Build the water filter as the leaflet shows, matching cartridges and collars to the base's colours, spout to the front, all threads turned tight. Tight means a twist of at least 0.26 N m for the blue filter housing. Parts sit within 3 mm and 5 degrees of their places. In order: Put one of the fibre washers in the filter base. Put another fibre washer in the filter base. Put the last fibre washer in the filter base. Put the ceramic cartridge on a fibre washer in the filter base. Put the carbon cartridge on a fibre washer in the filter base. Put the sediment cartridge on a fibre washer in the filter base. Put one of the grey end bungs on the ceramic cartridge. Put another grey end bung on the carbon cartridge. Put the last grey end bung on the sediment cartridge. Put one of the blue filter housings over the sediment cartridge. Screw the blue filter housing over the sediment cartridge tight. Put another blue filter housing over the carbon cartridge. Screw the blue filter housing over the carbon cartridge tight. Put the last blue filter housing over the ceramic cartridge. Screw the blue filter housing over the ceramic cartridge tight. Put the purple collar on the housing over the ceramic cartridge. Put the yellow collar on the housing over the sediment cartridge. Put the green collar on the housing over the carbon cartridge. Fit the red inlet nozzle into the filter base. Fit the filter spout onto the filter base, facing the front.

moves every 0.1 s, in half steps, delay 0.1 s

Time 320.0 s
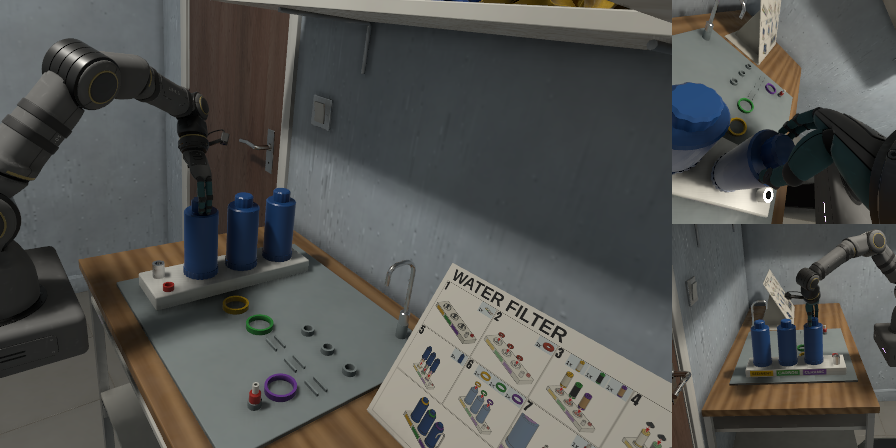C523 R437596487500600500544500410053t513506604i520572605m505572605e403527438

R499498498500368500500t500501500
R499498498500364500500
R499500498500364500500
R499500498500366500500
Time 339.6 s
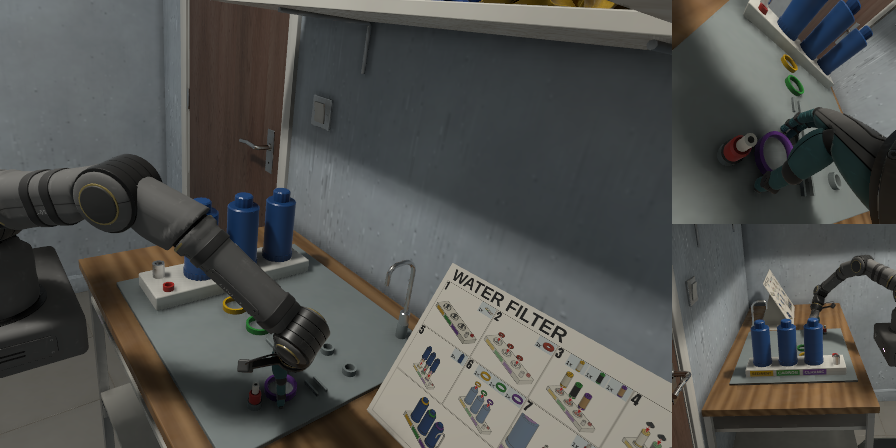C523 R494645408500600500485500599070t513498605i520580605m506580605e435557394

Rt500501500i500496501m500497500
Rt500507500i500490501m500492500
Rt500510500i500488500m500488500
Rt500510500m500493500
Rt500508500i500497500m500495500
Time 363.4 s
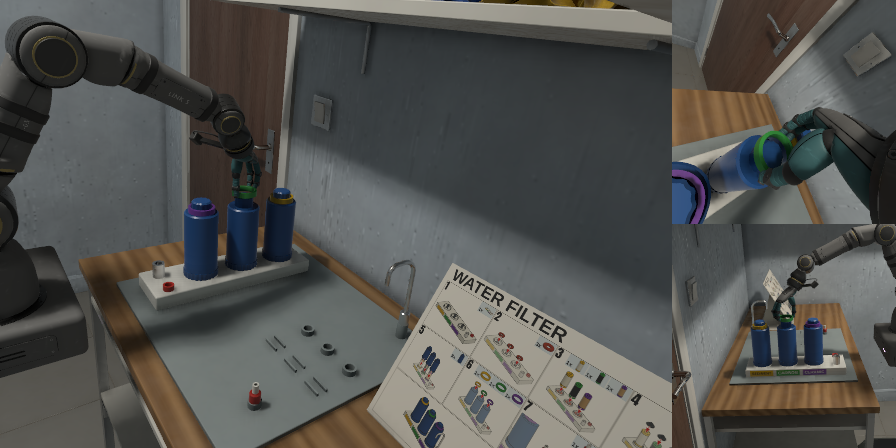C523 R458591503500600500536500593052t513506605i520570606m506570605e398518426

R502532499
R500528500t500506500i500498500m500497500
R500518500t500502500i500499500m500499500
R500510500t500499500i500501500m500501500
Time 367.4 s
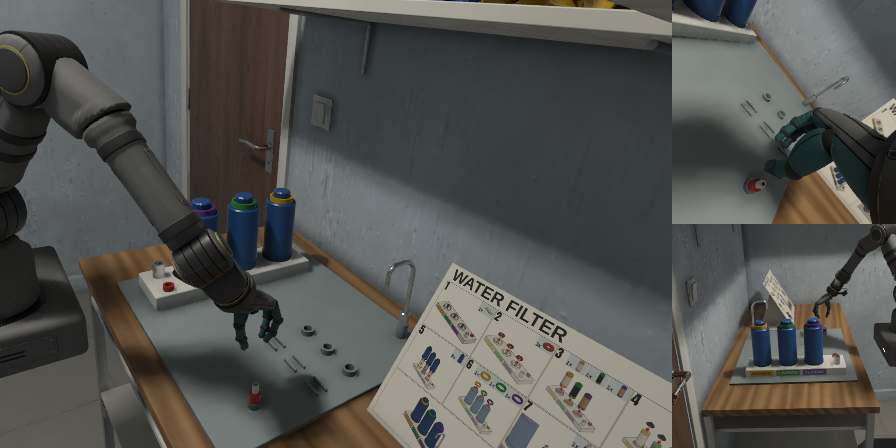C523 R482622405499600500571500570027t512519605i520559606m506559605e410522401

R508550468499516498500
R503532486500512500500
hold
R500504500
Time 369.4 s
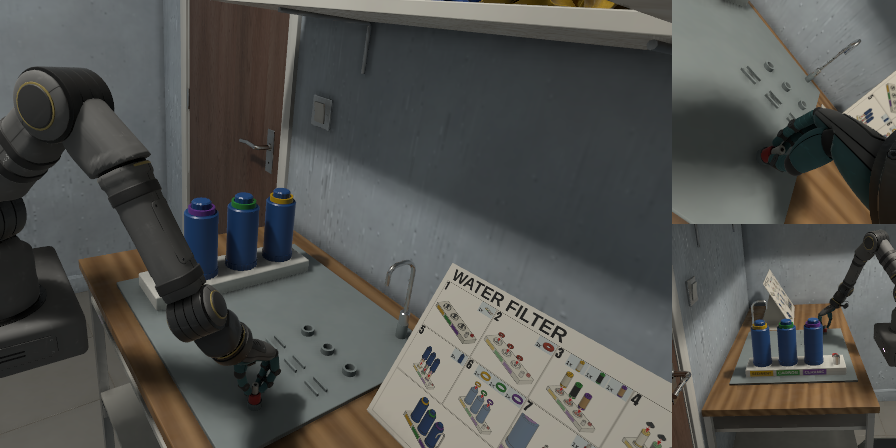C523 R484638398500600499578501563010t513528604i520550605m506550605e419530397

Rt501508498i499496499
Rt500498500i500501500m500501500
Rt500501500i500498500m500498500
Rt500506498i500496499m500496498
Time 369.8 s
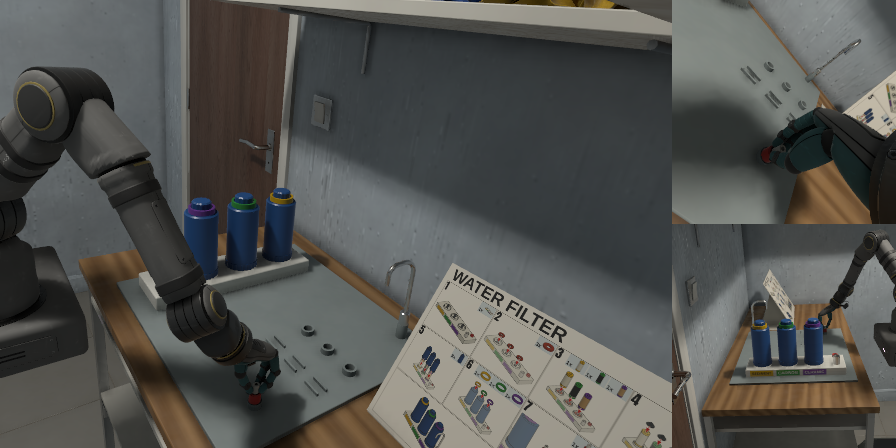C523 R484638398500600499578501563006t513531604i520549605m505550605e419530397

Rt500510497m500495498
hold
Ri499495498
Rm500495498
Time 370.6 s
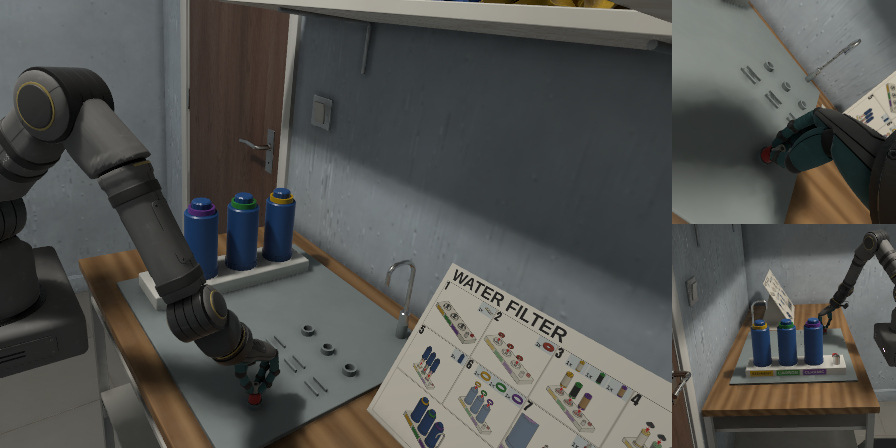C523 R484638398500600499578501563002t513532603i520547605m506548604e419530397

R498436512500512500500
R498418525500522500500
R496408552500534500500
R494406577500542500500
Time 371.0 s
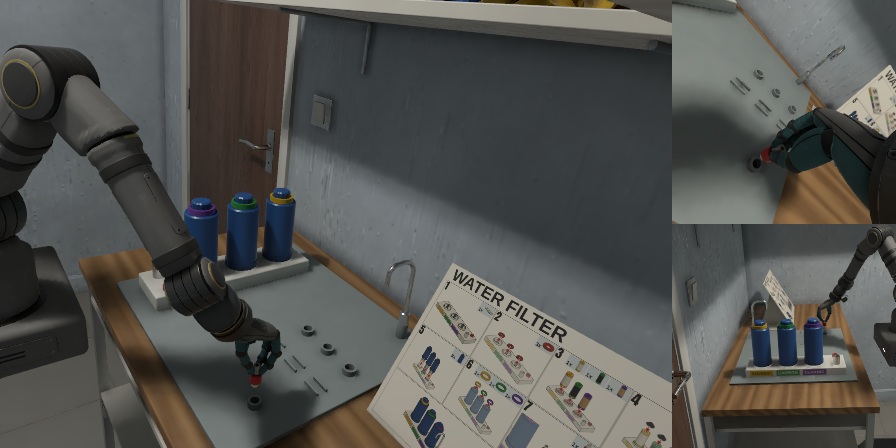C523 R483627400500600499583501556002t513532603i520547605m506548604e414525400

R488414599500542500500
R480426611500540500500
R469442611502530499500
R459452607502524499500
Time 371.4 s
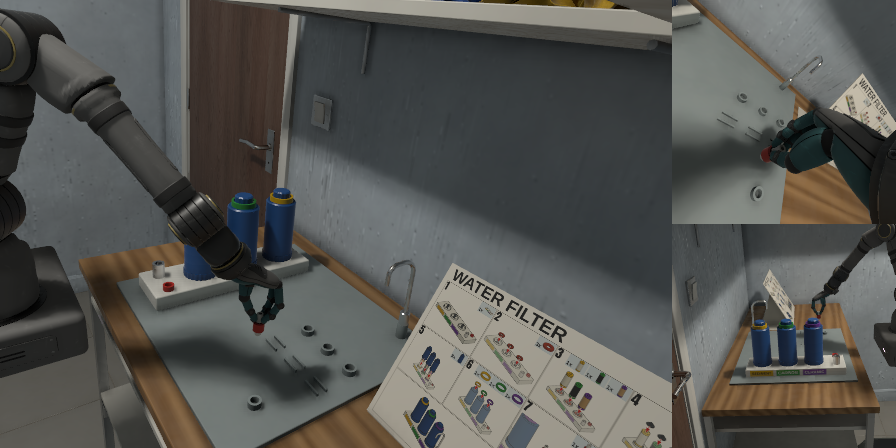C523 R481613417499600499594501535002t513532603i520547605m506548604e399516408

R451462599
R444470593
R437480588
R432488581
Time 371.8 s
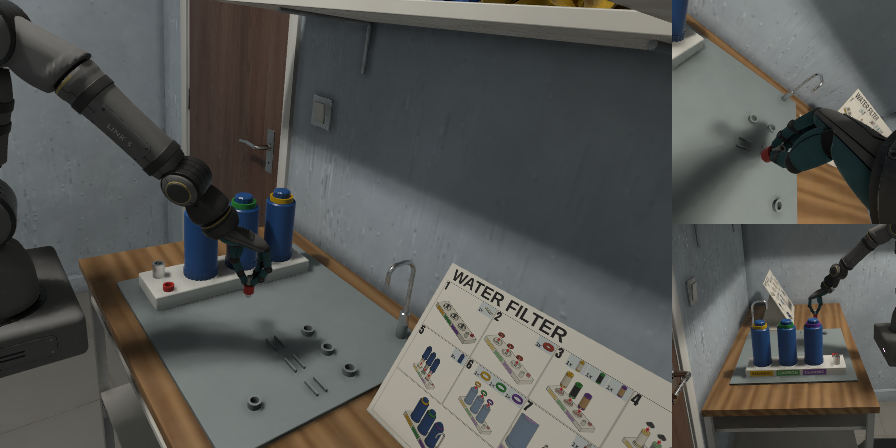C523 R472606434500600500596500527002t513532603i520547605m506548604e388513412

R428492576500502500500
R422498572501508502500
R411506573500516500500
R400516571500526500500
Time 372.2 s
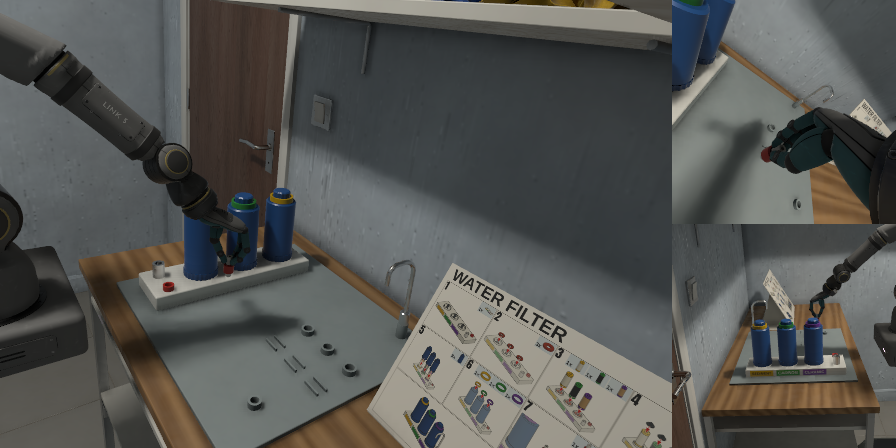C523 R459605447499600500597501525002t513532603i520547605m506548604e380512409

R393524565500534500500
R391532560500542500500
R392542553500546500500
R400552545500544500500
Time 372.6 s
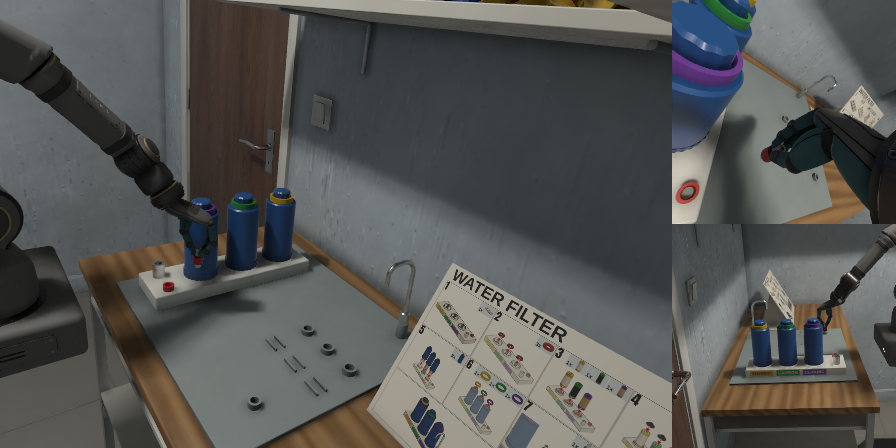C523 R441610458500600499600500505002t513532603i520547605m506548604e376511409

R414562537502538499500
R434566528503530501500
R458562518501520502500
R480548509
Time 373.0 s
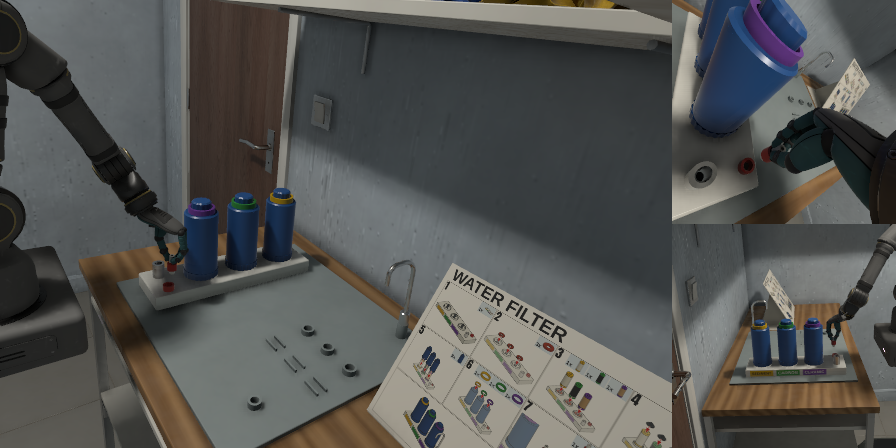C523 R426620465501600499599499484002t513532603i520547605m506548604e380513419

R493528503
hold
hold
hold
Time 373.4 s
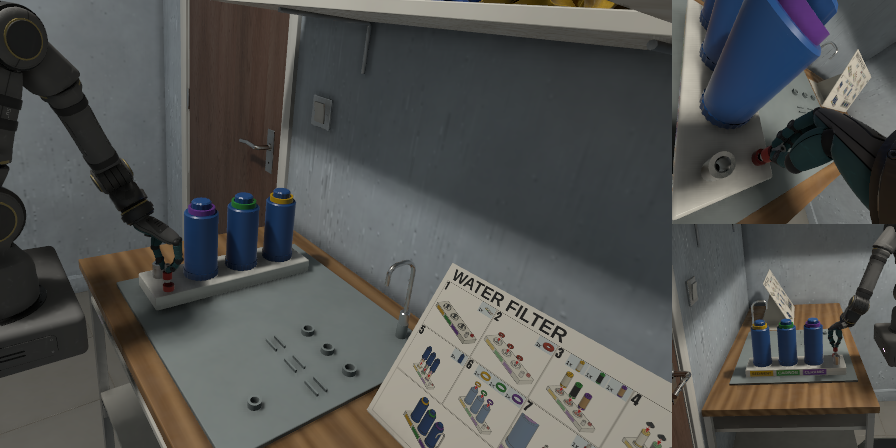C523 R424625466500600499598500481002t513532603i520547605m506548604e383514425

hold
hold
hold
R504500498
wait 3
R503500501498500496500
R503500501499500494500
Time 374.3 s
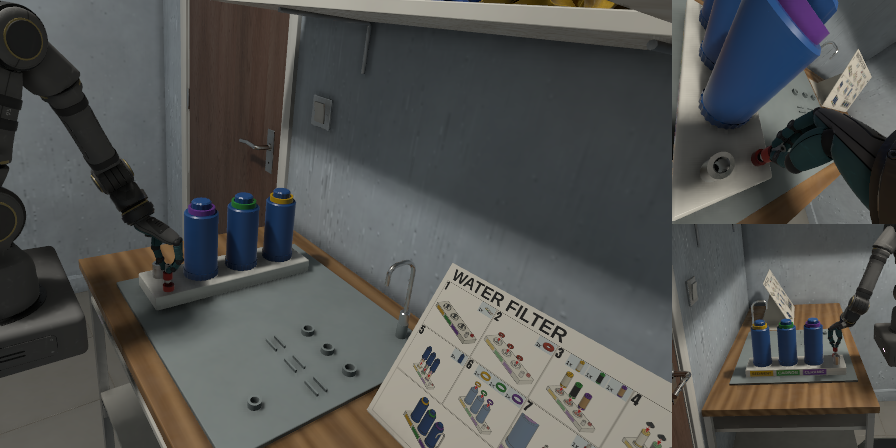C523 R425625465500600499598500481002t513532603i520547605m506548604e383514425

R503502501499500492500
R500502500498500494500
R500504500
hold
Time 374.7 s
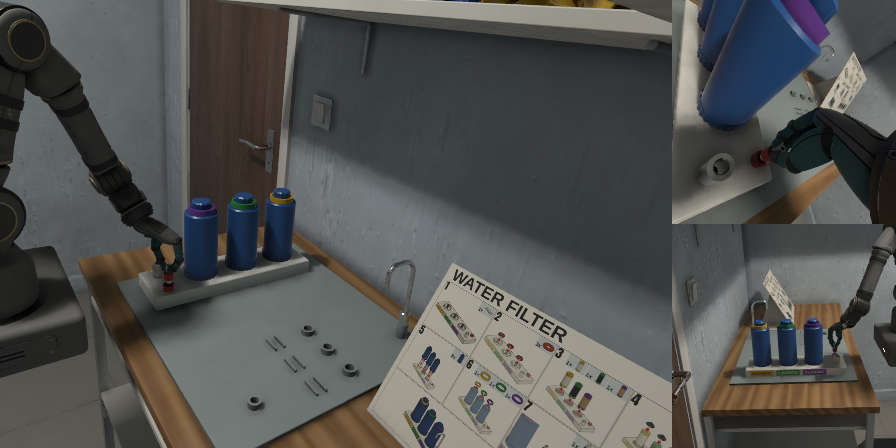C523 R425625465503600498598496481002t513532603i520547605m506548604e384515426

R502506499
R502508499
R502510499
R502508499
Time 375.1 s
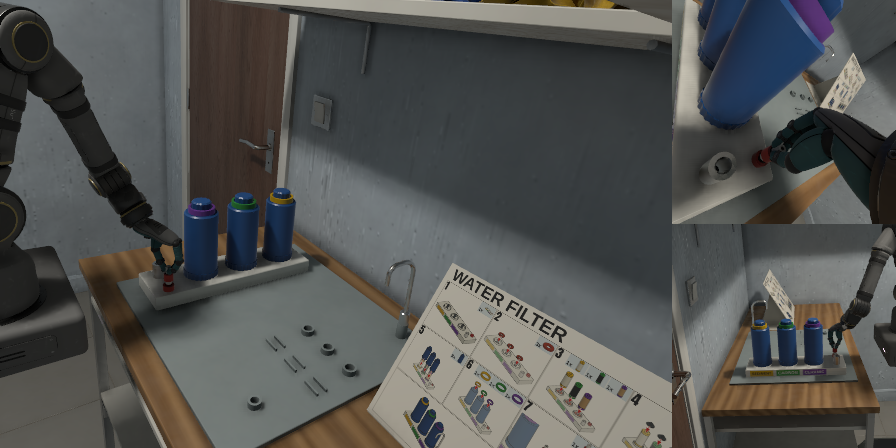C523 R425626466504600498598496481002t513532603i520547605m506548604e384515427

R502506499t499508497
hold
hold
hold
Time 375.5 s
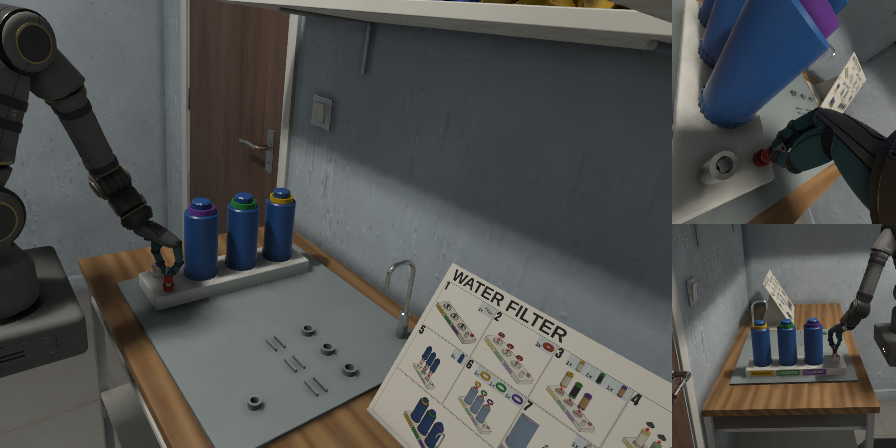C523 R425627466504600498598496481002t513532603i520547604m506548604e385516428

R501512497
R499522498
R499528498500500500500e504512529
R499530498
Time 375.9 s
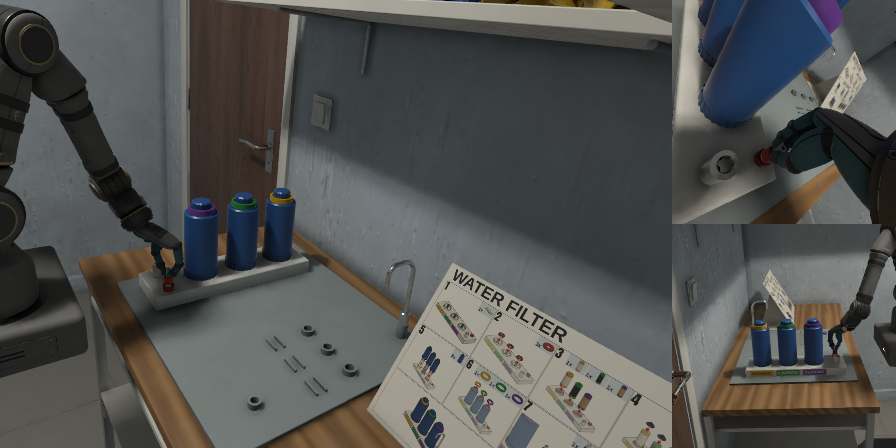C523 R425628465504600498598495481002t513532603i520547604m506548604e385516429

R499526498t501509497
hold
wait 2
R499510498
R499502498
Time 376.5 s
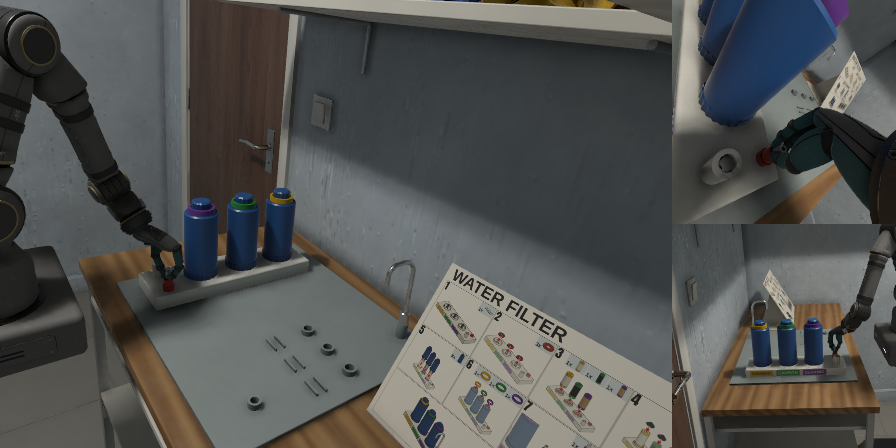C523 R425630465506600498598494481003t513532603i520547604m505547603e385516431

R500498500
R500494500
hold
hold
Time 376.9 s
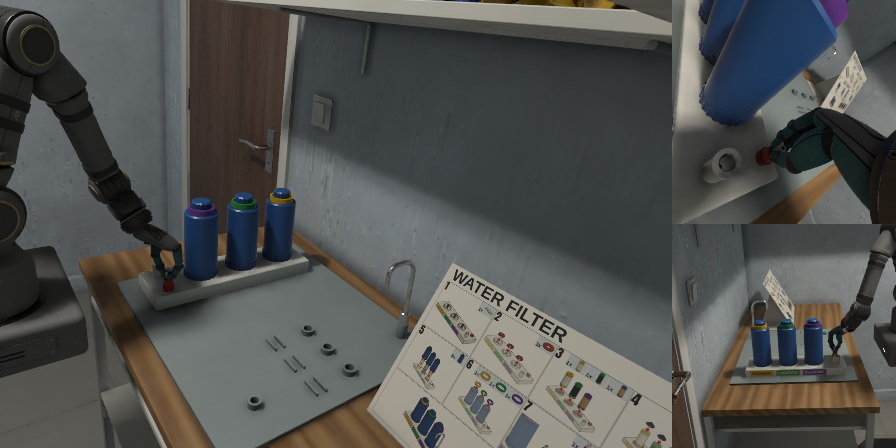C523 R425629465504600498598495481002t513532603i520547604m506548604e384516430

hold
Rt500506498i499497499m499496498
Rt500502500i500499500m500499500
Rt500499500i500501500m500501500
Rt500499500i500501500
Rt500498500i500502500m500502500
Rt500498500i500503500m500503500
Rt500494500i500506500m500506500
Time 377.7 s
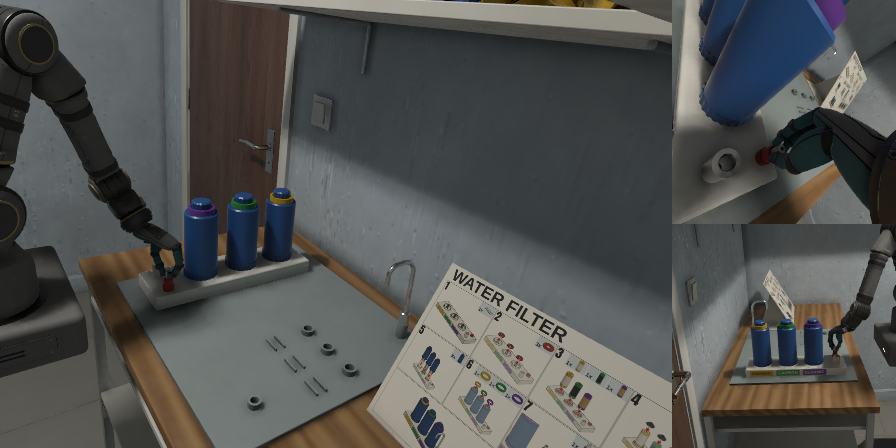C523 R425629465504600498598495481007t513530604i520549605m505550605e384516430

Rt500493500i500507500m500507500
Rt500493500
hold
R502496499
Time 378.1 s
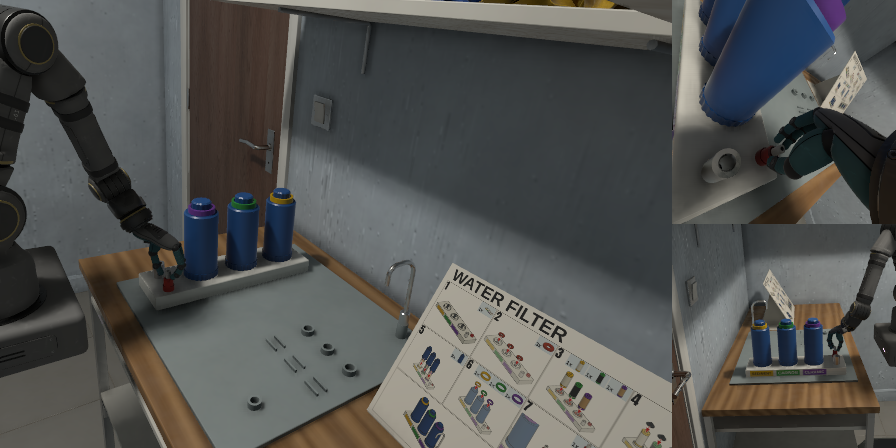C523 R425629465504600498598495481020t513523604i520556605m505557605e384516430

R502480499i500501500
R504460498502502499500t500499500
R515436496510502498500t500499501
R533420490520504496500t500496501i500504501m500504501
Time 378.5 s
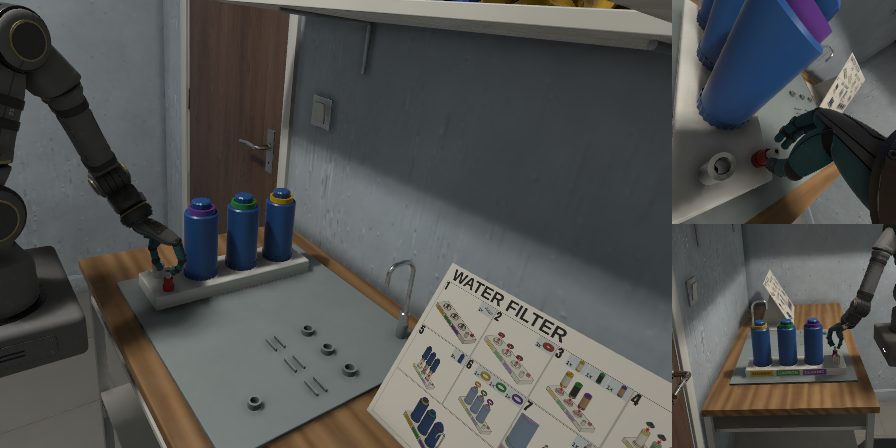C523 R425625465504600499598495480023t513522604i520557605m505557605e383515427

R565418485524500496500t500492500i500507500m500507500
R593426480523494497500t500493500
R617444478519488498500m500504500
R627460476514484498500
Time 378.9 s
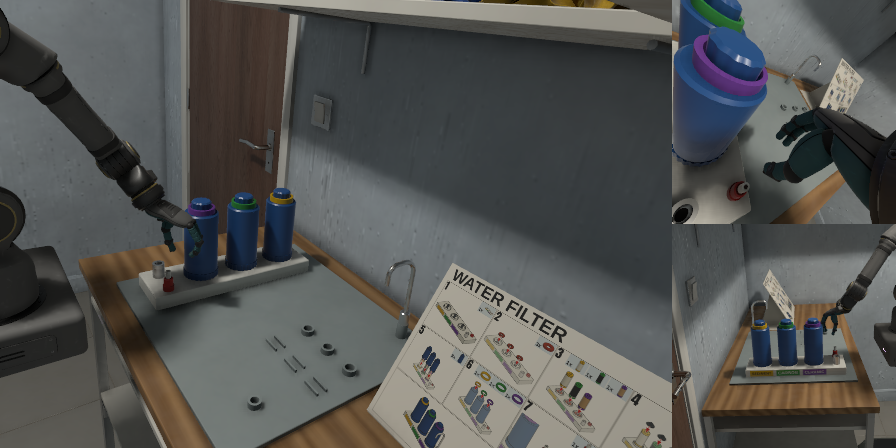C523 R436611463506599512598496481036t513515604i520563605m505564605e378512413

R632472474514486498500
R634480473514488498500
R636488472518494497500
R636494472520500496500
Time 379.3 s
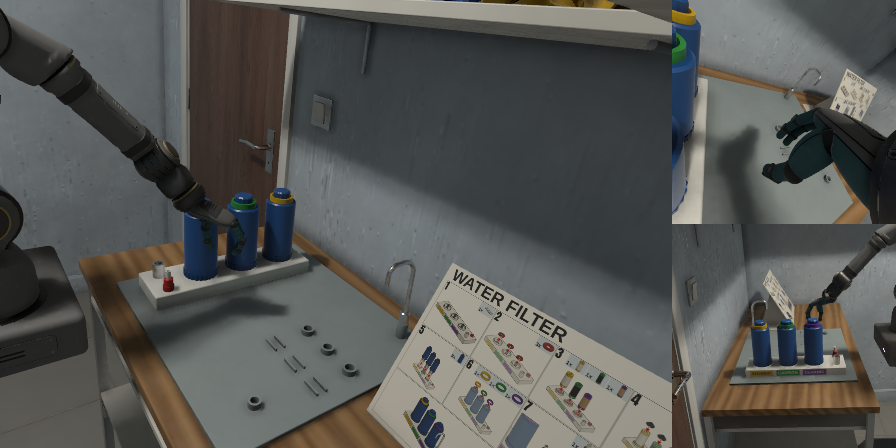C523 R458606459505598521599497489038t513514604i520564605m505564605e381512413

R635500470524510496500
R635504470529516496500
R634510469533522495500
R634516469534526494500
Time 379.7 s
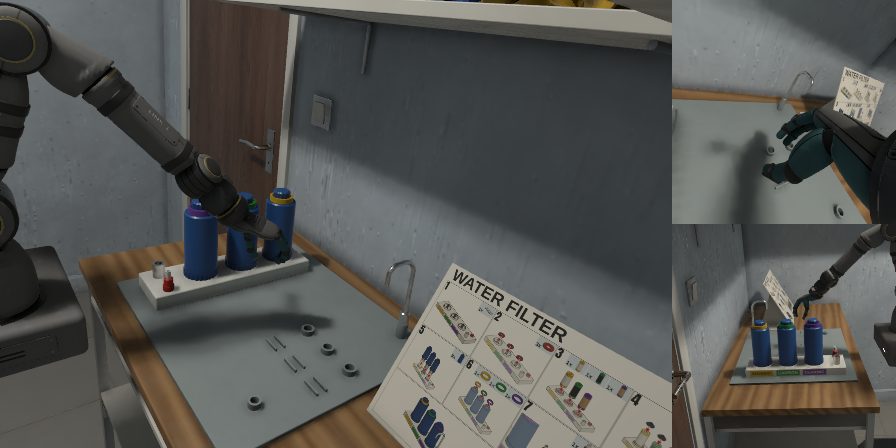C523 R481607455509593535598497483038t513514604i520564605m505564605e392515418

R633522471534530492500
R632530474535530491500
R630538479535530490500
R627546481534530488500
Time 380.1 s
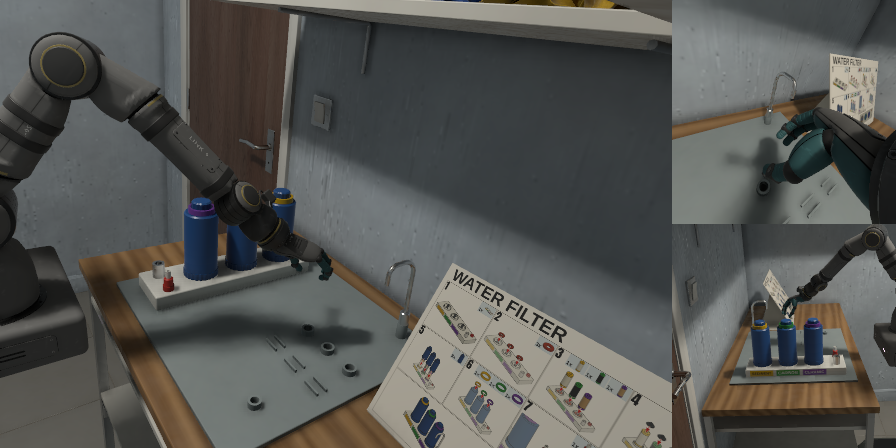C523 R504610450520584550594498466038t513514604i520564605m505564605e407522424

R624552484533532486500
R621558487534532483500
R621562494534532483500
R617566500533530481500
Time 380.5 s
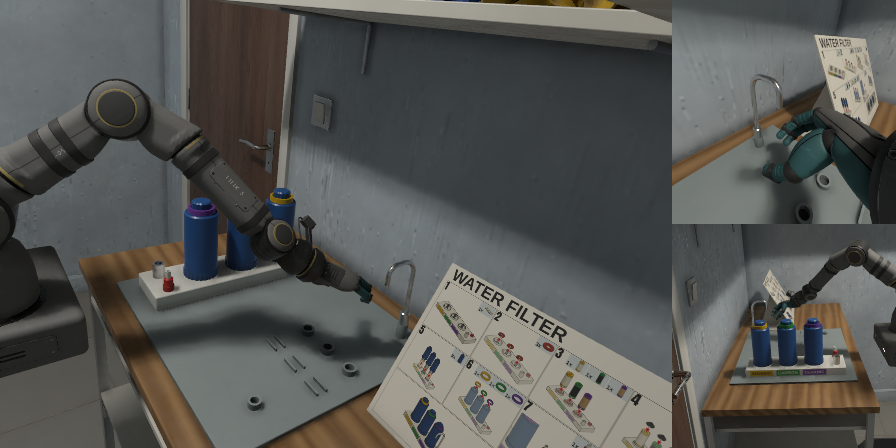C523 R526618447536571560586499450038t513514604i520564605m505564605e422537430

R606564509529526481500
R590562518525524483500
R567552525522518486500
R547542528517514488500
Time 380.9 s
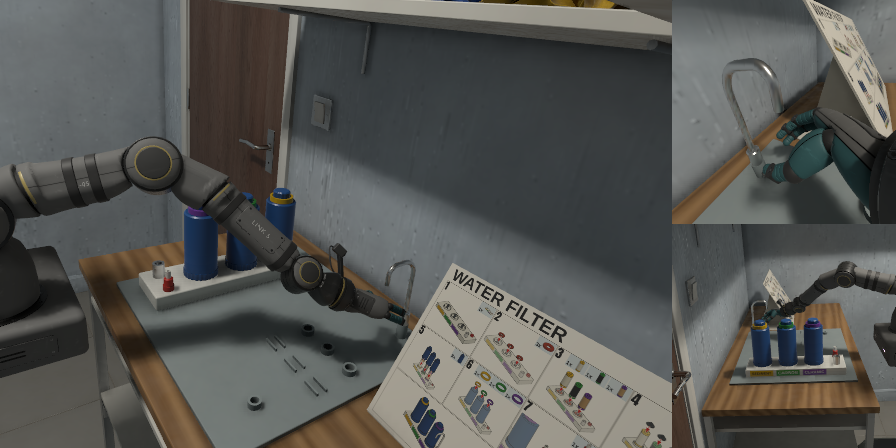C523 R545628448552556564578499437038t513514604i520564605m505564605e432559434

R525526522
hold
hold
hold
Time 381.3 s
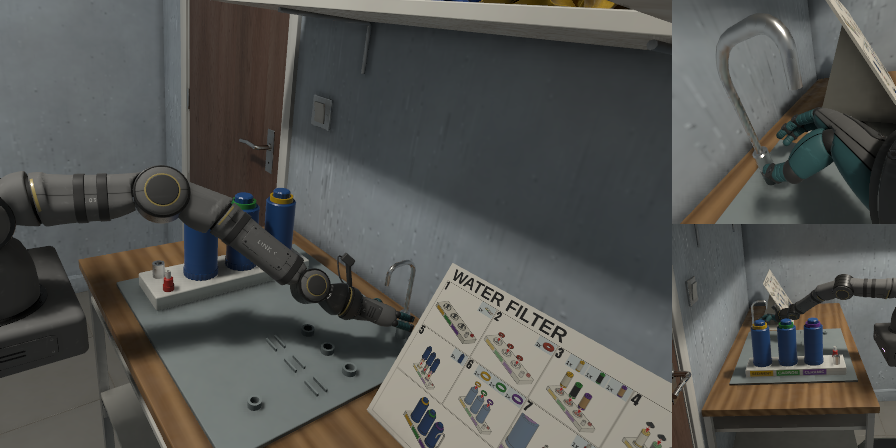C523 R550631451557550565575499434038t513514604i520564605m505564605e434572435

hold
R500502500
R505506507503500501500
R513514520
R521520528503498501500
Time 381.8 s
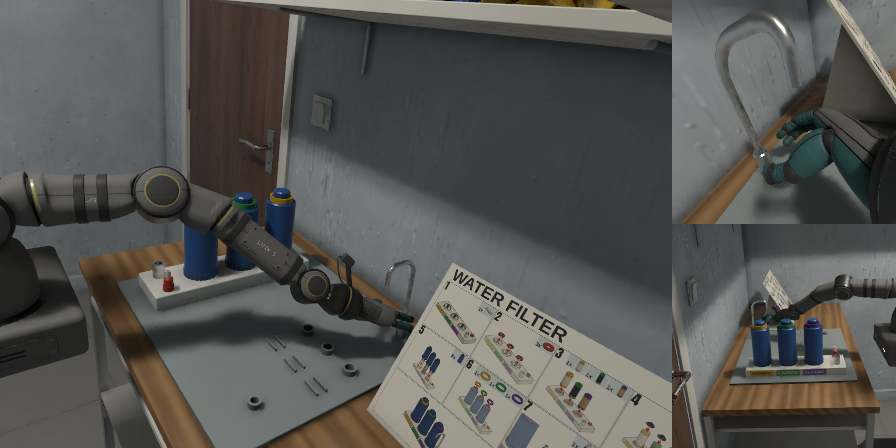C523 R550632451557550565575500434038t513514604i520564605m505564605e434573435

R523520529
R518516521
R510508513
hold
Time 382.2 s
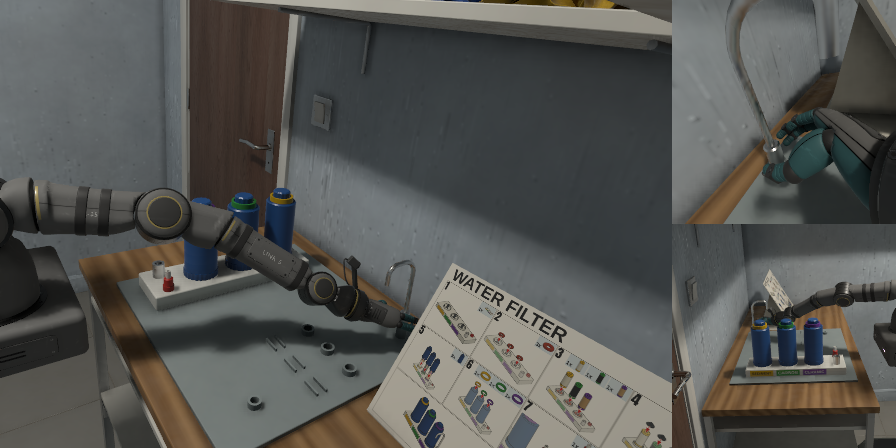C523 R554635456557550566575501434038t513514604i520564605m505564605e435582432

hold
Rt500506500i500496500m500495500
R500500500
Ri500496500m500495500
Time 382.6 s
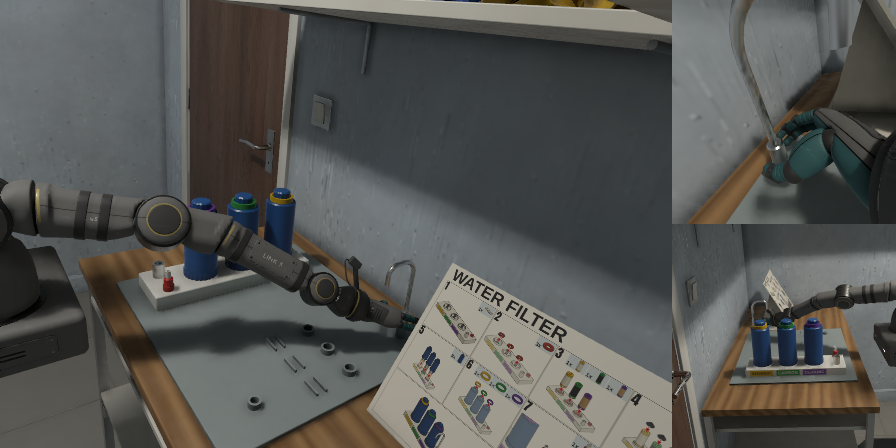C523 R554636457557550566575501434036t513515604i520564605m505564605e435584431

Rt500505500i500496500m500495500
Rt500504500i500496500m500495500
Rt500504500i500496500m500495500
Rt500504500i500496500m500495500
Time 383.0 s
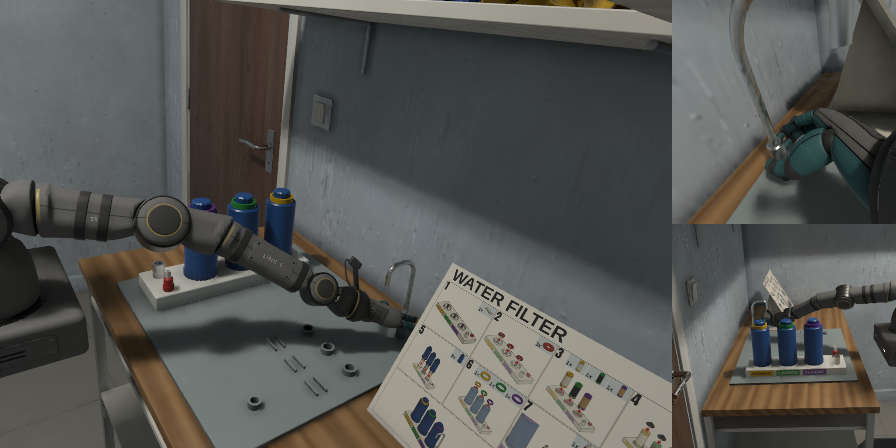C523 R554636457557550566575501434024t513521605i520558605m505557605e435584431

Rt500504500i500496501m500500499
Rt500502500i500496500m500500499
Rt500499500
Rt501509497i499496498m500493498
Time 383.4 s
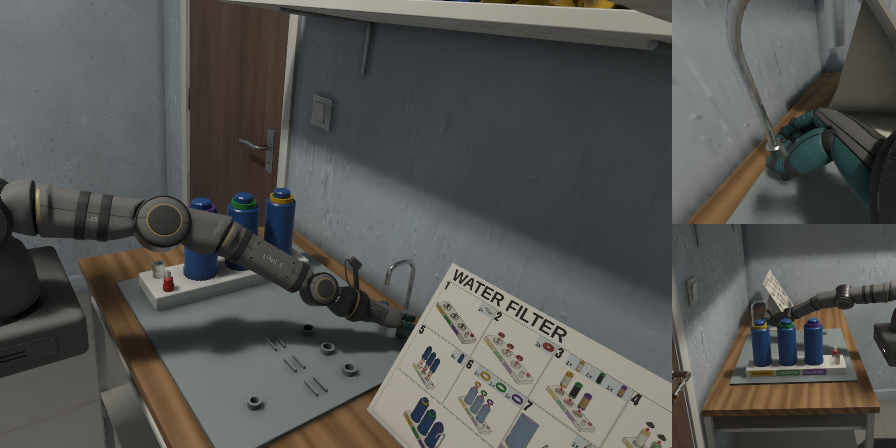C523 R554636457557550566575501434019t513524605i521555606m506556605e435584431

Rt502518494i498493498m499489497
Rt502525490i498489496m499487495
Rt502523491
hold
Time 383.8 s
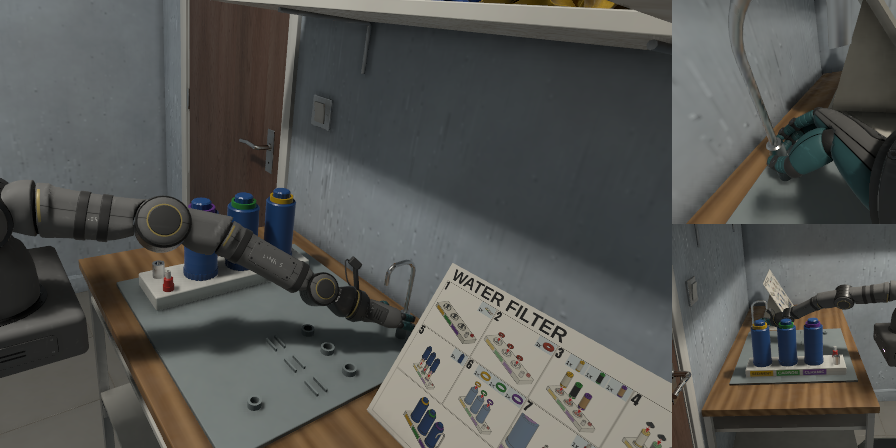C523 R554636457557550566575501434016t513526604i520554605m505554605e435584431

hold
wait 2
R497498499
hold
hold
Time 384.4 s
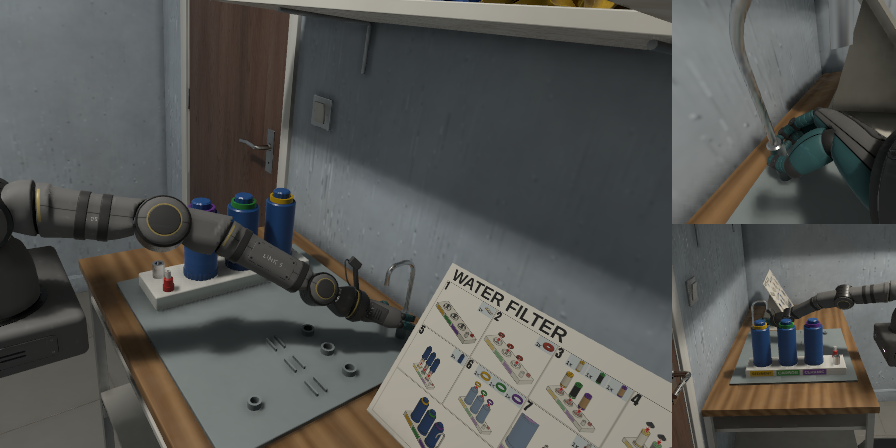C523 R554636457557550566575501434015t513526604i520554605m505554605e435584431

hold
R497482499
R497464499
R498448501
R497442499
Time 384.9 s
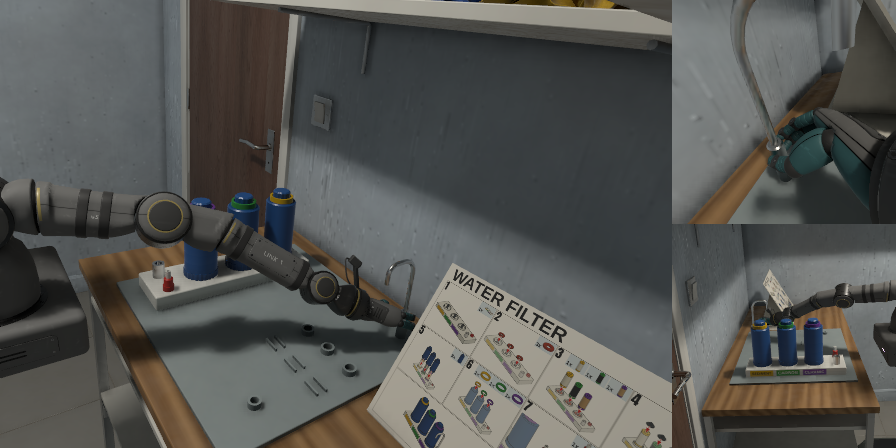C523 R554634457557550566575501434015t513526604i520554605m505554605e435582432

R495436498500498500500
R487428490500494500500
R462420477502482499500e489378470
R434418467503470497500
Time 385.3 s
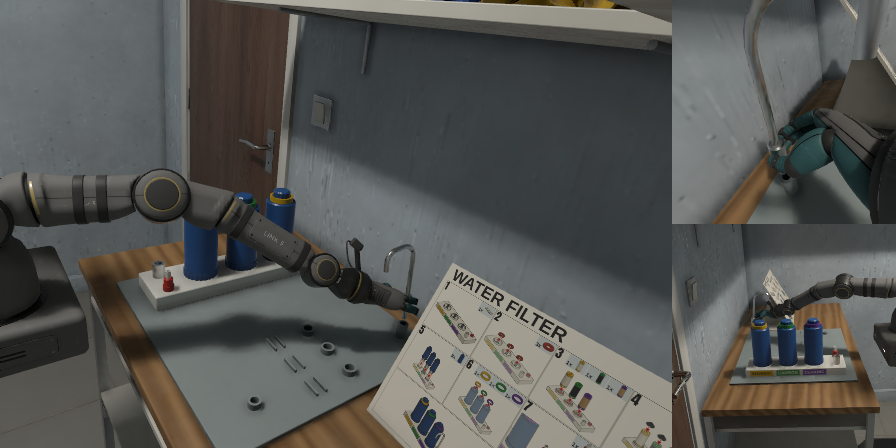C523 R553623456556550566576501435015t513526604i520553605m505554605e435570433

R407430461504458498500
R392446461506454498500
R378462463506462498500
R369470469506474498500
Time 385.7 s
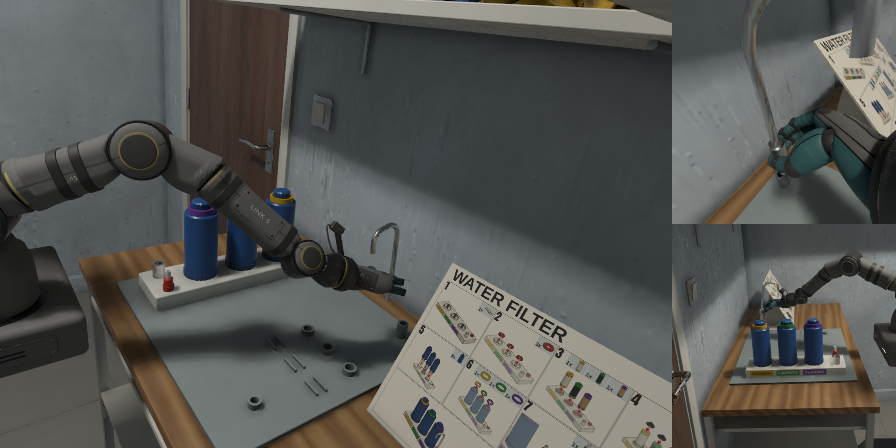C523 R540611450543547577587500451015t513526604i520553605m505554605e431547422

R362472477506494498500
R360474484506512499500e417414509
R360476493506528499500e408420524
R362480498506538498500
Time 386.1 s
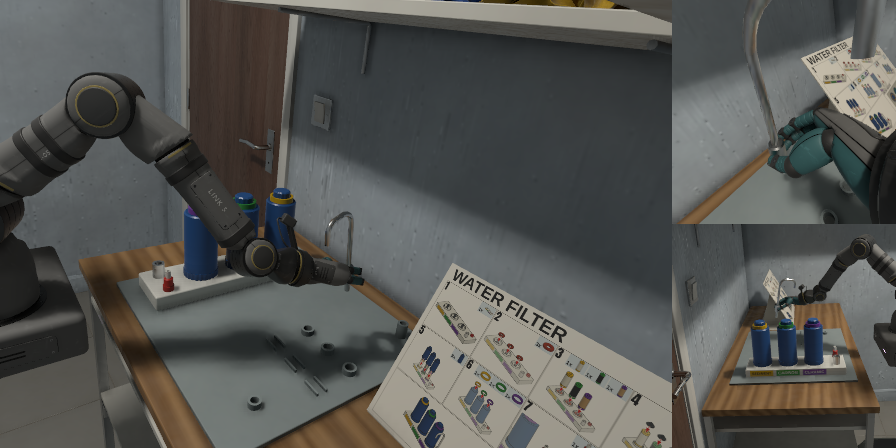C523 R516606446538544582591500458015t513526604i520553605m505554605e420531418

R371482503506546498500
R381486505504548498500
R390486508504550498500
R397488509502550499500
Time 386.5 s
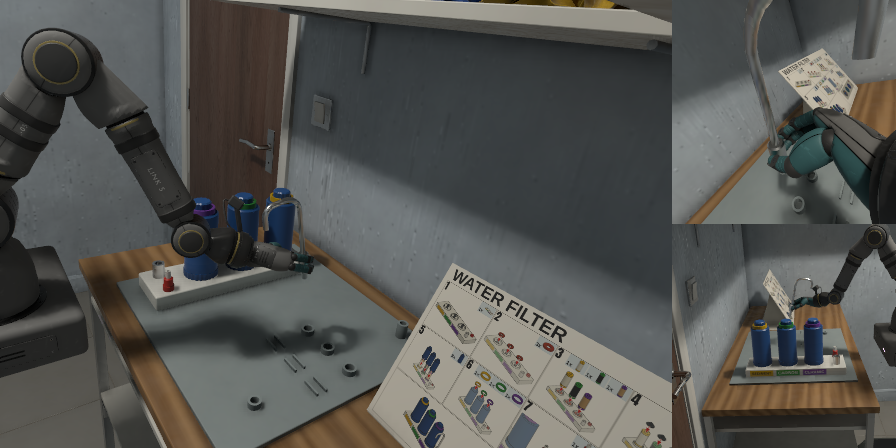C523 R494602447557540572578500438015t513526604i520553605m505554605e404520423

R403490511502550499500
R403492513502550499500
R405492517502550499500
R407492520500552500500
